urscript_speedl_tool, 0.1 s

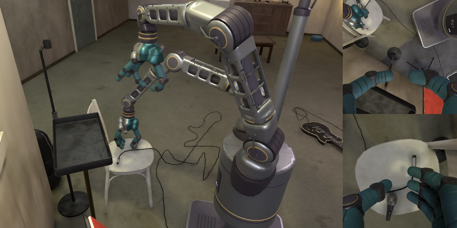R -274 1173 1528, -7 100 -1, -100 -7 0, 38, tips 0 -35 232, 37 31 234, 0 31 234, -37 31 234. L -92 558 1170, -1 100 1, 82 1 -57, 33, tips 0 34 208, 37 -164 207, 0 -27 210, -37 -164 207. Camera 1794, 2 51 86, 100 -4 0

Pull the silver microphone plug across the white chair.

speedl(in_tool([0.018, 0.078, 0.133, 0.01, -0.04, 0.04]), a=5) # right
rq_move(206) # right
set_thumb([0.000, 0.000, 0.000]) # right
set_index([0.000, 0.000, 0.000]) # right
set_middle([0.000, 0.000, 0.000]) # right
set_ring([0.000, 0.000, 0.000]) # right
speedl(in_tool([0.029, 0.015, 0.007, 0.01, 0.01, 0.59]), a=5) # left
rq_move(215) # left
set_thumb([0.000, 0.000, 0.000]) # left
set_index([0.000, 0.000, 0.000]) # left
set_middle([0.000, 0.000, 0.000]) # left
set_ring([0.000, 0.000, 0.000]) # left
